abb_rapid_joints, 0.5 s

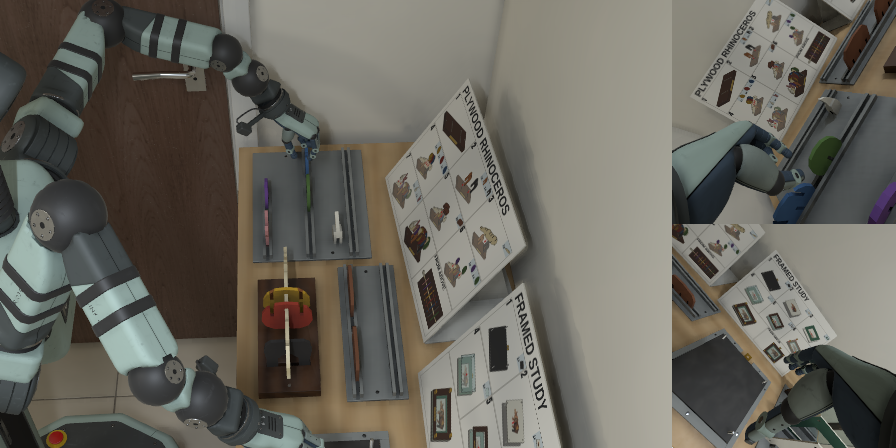R joints 156 -14 -45 126 -45 -4 -11, 455 -307 258, 0 0 -100, 100 0 0, 81, tips 13 -10 103, 18 89 104, 3 90 105, -11 90 102. L joints 130 74 38 97 38 -3 -80, 515 415 116, 1 -1 -100, -97 23 -1, 10, tips 13 -23 105, 13 -55 105, 5 -37 62, -8 -34 55. Torso joints 726. Base. Camera 473 -968 1522, 5 65 -76, 100 -7 1
T_ROB_R: MoveAbsJ [155.8,-14.3,-44.8,125.6,-44.7,-3.8,-11.3], vmax, fine, tool0;
T_ROB_R: g_MoveTo 80.6;
T_ROB_R: Set_thumb [12.5,-10.3,103.3];
T_ROB_R: Set_index [17.8,89.0,104.3];
T_ROB_R: Set_middle [3.3,89.6,105.3];
T_ROB_R: Set_ring [-10.6,89.9,102.2];
T_ROB_L: MoveAbsJ [129.9,74.4,38.4,97.1,38.4,-2.9,-80.1], vmax, fine, tool0;
T_ROB_L: g_MoveTo 10.1;
T_ROB_L: Set_thumb [12.6,-23.2,104.6];
T_ROB_L: Set_index [13.1,-55.1,105.3];
T_ROB_L: Set_middle [5.3,-36.7,62.4];
T_ROB_L: Set_ring [-8.3,-34.0,55.0];
Set_torso [725.8];
Set_base [0.0,0.0,0.0];

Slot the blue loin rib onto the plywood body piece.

T_ROB_R: MoveAbsJ [155.8,-14.2,-44.8,125.6,-44.7,-3.8,-11.4], vmax, fine, tool0;
T_ROB_L: MoveAbsJ [127.1,73.6,36.8,88.5,36.4,-1.2,-74.8], vmax, fine, tool0;
T_ROB_L: Set_thumb [12.6,-23.0,104.6];
T_ROB_L: Set_index [13.1,-54.4,105.9];
T_ROB_L: Set_middle [5.2,-36.7,62.0];
T_ROB_L: Set_ring [-8.3,-34.1,54.4];
Set_base [-0.1,0.0,0.0];
